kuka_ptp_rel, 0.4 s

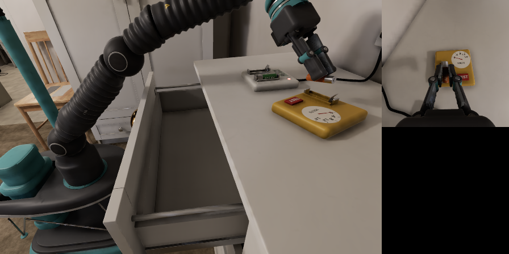R joints 9 41 32 -39 81 58, 776 -255 283, 28 -67 -68, -93 -36 -3, 13. Torso joints 143. Camera 502 -587 409, 4 82 -57, 99 -9 -6

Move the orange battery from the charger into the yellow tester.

PTP_REL {A1 0.08, A2 0.63, A3 0.93, A4 -0.15, A5 -1.27, A6 0.95}
GRIP(6.7)
